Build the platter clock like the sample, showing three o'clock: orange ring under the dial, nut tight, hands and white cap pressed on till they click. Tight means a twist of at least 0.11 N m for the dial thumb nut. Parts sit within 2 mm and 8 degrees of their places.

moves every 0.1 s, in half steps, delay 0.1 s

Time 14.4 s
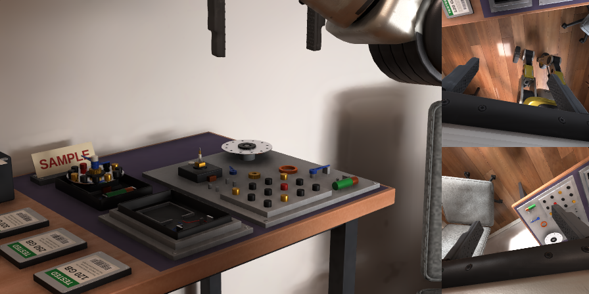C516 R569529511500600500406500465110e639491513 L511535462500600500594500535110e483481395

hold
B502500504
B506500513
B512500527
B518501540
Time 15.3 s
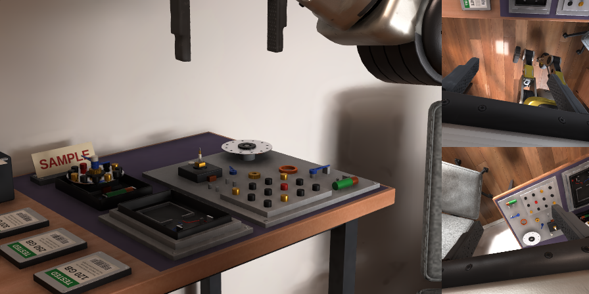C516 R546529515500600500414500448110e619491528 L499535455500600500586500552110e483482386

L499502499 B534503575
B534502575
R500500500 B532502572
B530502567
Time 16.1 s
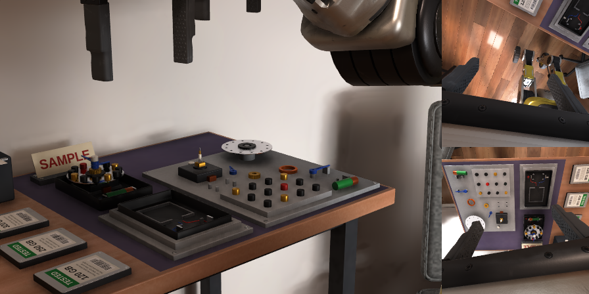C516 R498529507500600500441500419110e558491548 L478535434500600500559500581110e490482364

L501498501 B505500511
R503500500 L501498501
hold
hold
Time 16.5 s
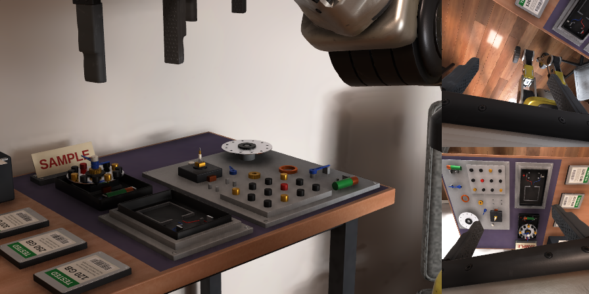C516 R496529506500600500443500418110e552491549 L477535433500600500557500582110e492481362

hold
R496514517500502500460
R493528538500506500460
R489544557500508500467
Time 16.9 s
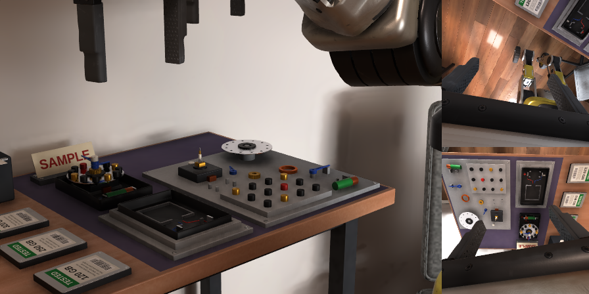C516 R495531509500600500442500418086e552492550 L476535432500600500557500582110e492481362

R486554571500510500500
R485560580500510500500
R485562580500510500500
R485564577500510500500
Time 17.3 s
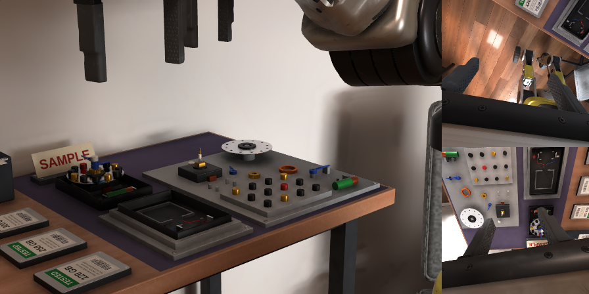C516 R492543524500600500437500423069e555498556 L476535433500600500557500582110e492481362

R485566574500512500500
R487570570500512500500
R489578563501510501500
R490586552501510501500
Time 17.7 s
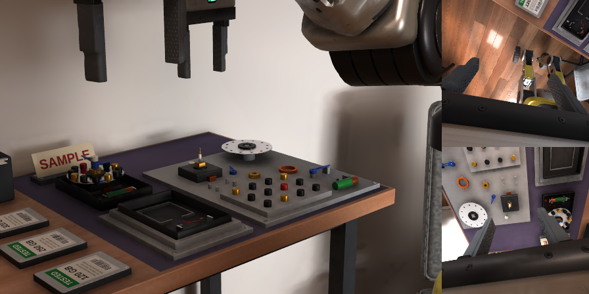C516 R489558540500600499430499428069e558507560 L476535433500600500557500582110e492481362

R490590540501512499500
R493590528500510500500e497534503
R496586517500508500500
R499568511501508501500
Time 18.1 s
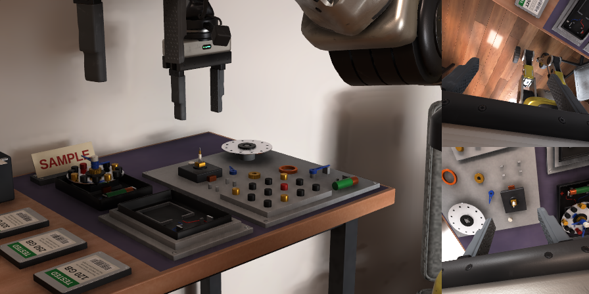C516 R487580548500600500425500434069e558517562 L476535433500600500557500582110e492481362

R498550504501506501500
R500530500
R500518500
R500510500
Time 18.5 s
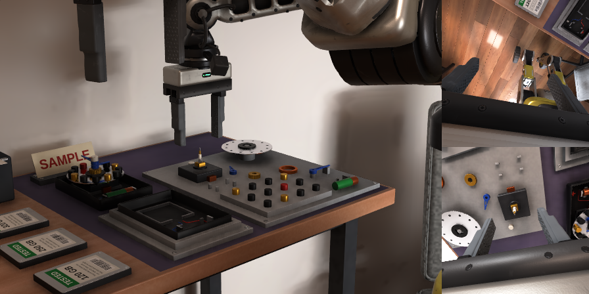C516 R487588549500600500423500436069e557521562 L476535433500600500557500582110e492481362

R500506500
hold
hold
hold
R500520500
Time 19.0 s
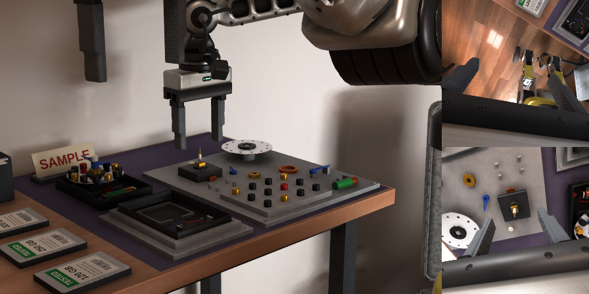C516 R487588549500600500423500436069e557522562 L476535433500600500557500582110e492481362

R500540500
R503552500
R501548501499502499500
R500536500
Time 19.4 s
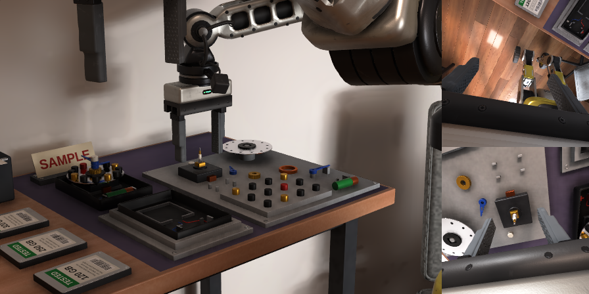C516 R487595549500600500423500436069e557525562 L476535433500600500557500582110e492481362

R500520500500500500500
R500510500
R500504500
hold
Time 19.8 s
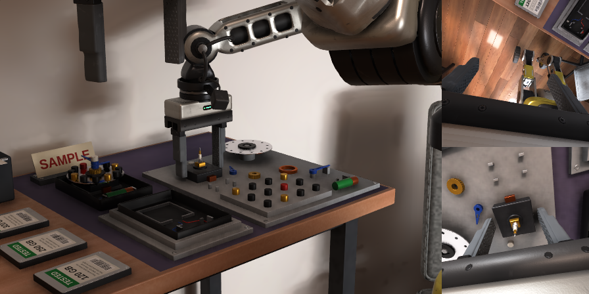C516 R487601549500600500423500437069e556528561 L476535433500600500557500582110e492481362

R500500500500500500483
hold
hold
R500500500500500500494
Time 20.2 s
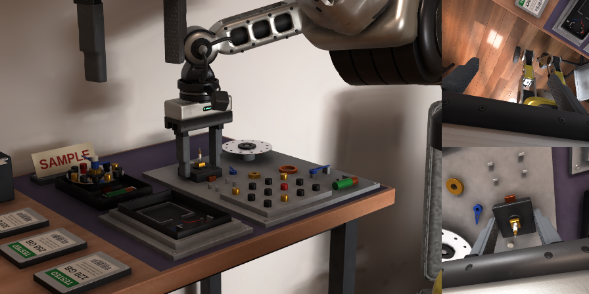C516 R487601549500600500423500437055e556528561 L476535433500600500557500582110e492481362

hold
R500496500
R499490496
R493478477
R486468451
R482470425500498500500
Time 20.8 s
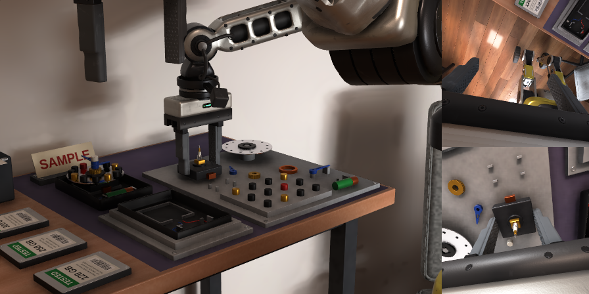C516 R486598546500600500423500437055e554526560 L476535433500600500557500582110e492481362

R479478412
R476486404500498500500
R475490402
R476494404500498500500
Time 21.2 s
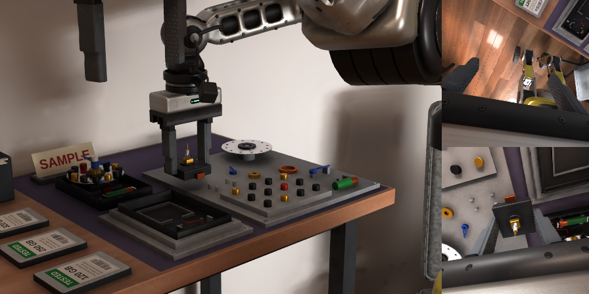C516 R482594529500600500423500436055e548525555 L476535433500600500557500582110e492481362

R477496411
R481502421
R483506432
R488510450
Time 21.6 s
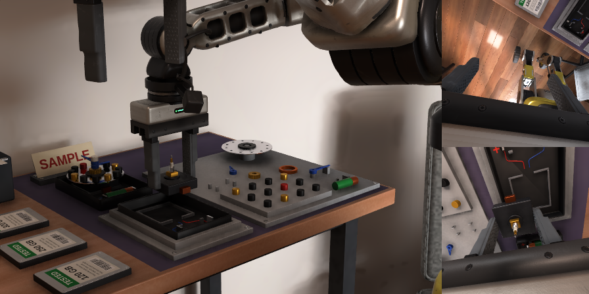C516 R478593510500600500424500435055e539525545 L476535433500600500557500582110e492481362

R491514465
R495516483
R499514496500498500500
R500510503
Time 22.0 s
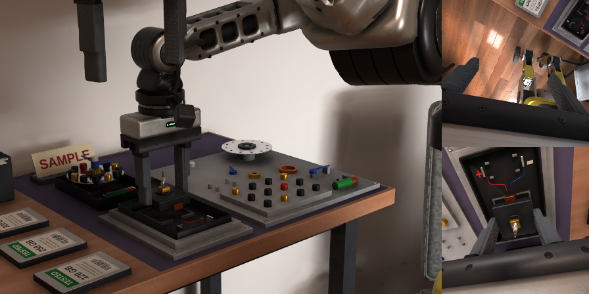C516 R476596502500600500424500435055e535527540 L476535433500600500557500582110e492481362

R500506500
R500502500
hold
hold
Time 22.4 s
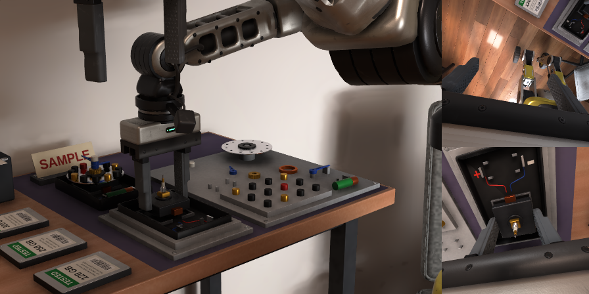C516 R476597502500600500424500434055e535528540 L476535433500600500557500582110e492481362

R503502500498500491500
R504504499497500484500
R501506499498500486500
R500506500
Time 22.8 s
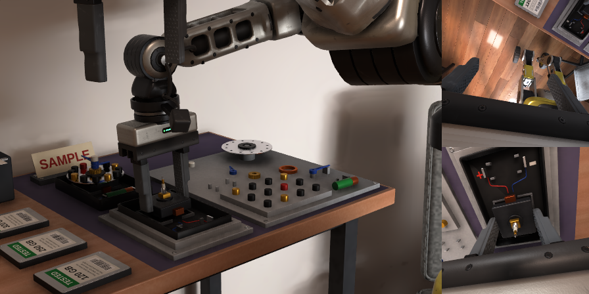C516 R476598502508600499425505434055e534529538 L476535433500600500557500582110e492481362

R497506500
R496504501500500503500
R499504501501500507500
R501504501502500511500
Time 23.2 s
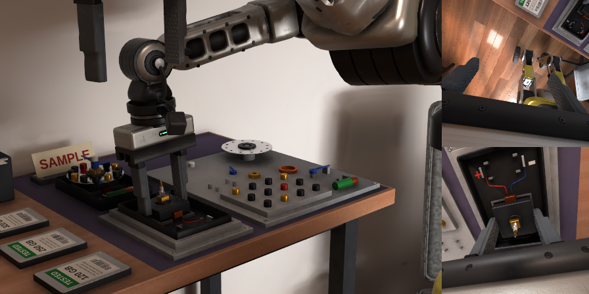C516 R475599502508600499425505434055e533530536 L476535433500600500557500582110e492481362

R500506500501500510500
R501506499500500506500
R501504499500500503500
hold
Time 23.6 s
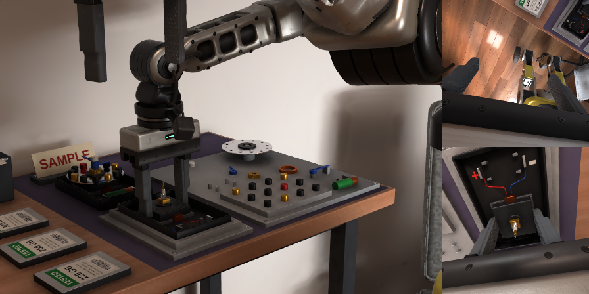C516 R476600502501600499424500435055e535530539 L476535433500600500557500582110e492481362

R500502500
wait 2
R500504500500500500510
R500504500500500500508
hold
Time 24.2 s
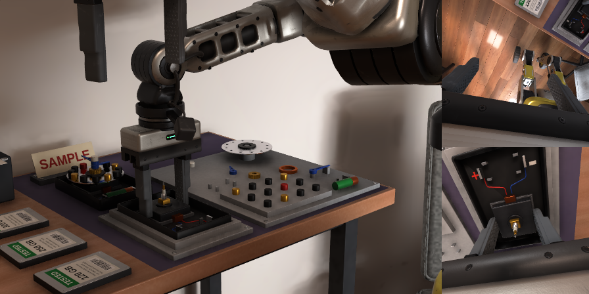C516 R476600502501600499424500434065e535530539 L477535433500600500557500582110e492481362

R500500500
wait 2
R500488500
R501472501
R507448507500498500500
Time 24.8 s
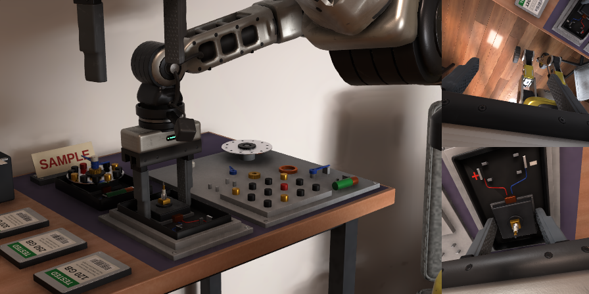C516 R476599502501600499425500434063e535528540 L476535433500600500557500582110e492481362

R516430518500496500480
R532428536500496500500
R548440551500496500500e547454557
R560458562500494500500e557466562
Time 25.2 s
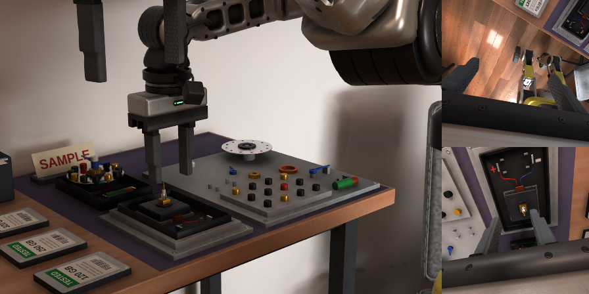C516 R479587506501600499426500433043e539522545 L476535433500600500557500582110e492481362

R565476568500494500500
R567490569500494500500
R568500571501494499500
R568508571500494497500
